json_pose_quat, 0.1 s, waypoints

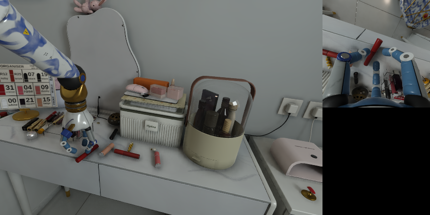R 501 -69 41, 2 1 -100, -43 91 0, 33, tips 0 -25 147, 21 13 146, -21 13 146. Base. Camera 370 -594 419, 63 67 -39, 75 -65 9
{"arm": {"position": [0.501, -0.069, 0.041], "rotation": [0.012, -0.218, 0.976, 0.003], "gripper": 0.033, "thumb": [0.000, -0.025, 0.147], "index": [0.021, 0.013, 0.146], "middle": [-0.021, 0.013, 0.146]}, "base": [0.000, 0.000, 0.000]}

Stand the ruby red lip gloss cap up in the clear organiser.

{"arm": {"position": [0.497, -0.073, 0.051], "rotation": [0.055, -0.110, 0.992, 0.032], "gripper": 0.035, "index": [0.021, 0.012, 0.147]}, "base": [0.000, -0.001, 0.000]}
